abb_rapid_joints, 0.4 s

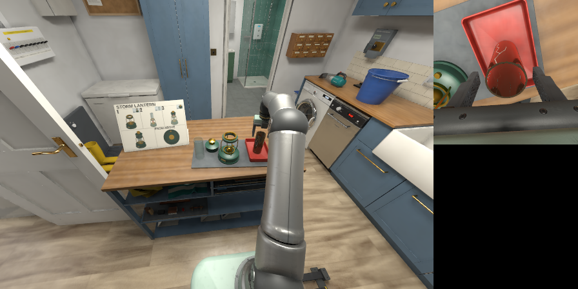R joints 17 45 0 63 0 71 -1, 664 -189 146, 1 -1 -100, -27 -96 0, 77. Torso joints 537. Camera 16 141 676, 74 -8 -66, -10 -99 0
MoveAbsJ [16.7,45.4,-0.2,63.0,-0.2,71.2,-0.9], vmax, fine, tool0;
g_MoveTo 77.2;
Set_torso [536.7];

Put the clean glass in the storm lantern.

MoveAbsJ [15.3,42.6,0.1,58.3,-0.4,78.6,-0.8], vmax, fine, tool0;
